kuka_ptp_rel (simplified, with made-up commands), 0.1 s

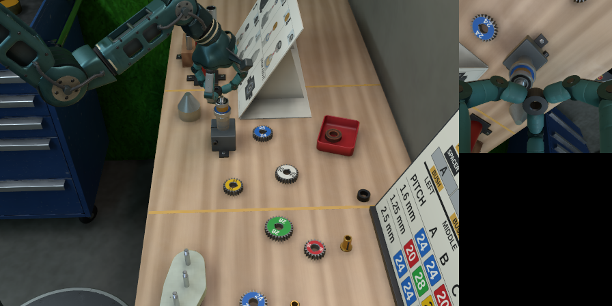R joints -5 23 90 -10 -74 -166, 566 24 160, -1 0 -100, -99 17 1, 21, tips 0 -19 135, 16 9 135, -16 9 135. Torso joints 841. Base. Camera 182 -833 858, 32 66 -68, 89 -46 -3

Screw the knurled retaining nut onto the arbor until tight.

PTP_REL {A1 -0.09, A2 0.65, A3 -1.07, A4 0.56, A5 0.50, A6 -0.51}
GRIP(6.1)
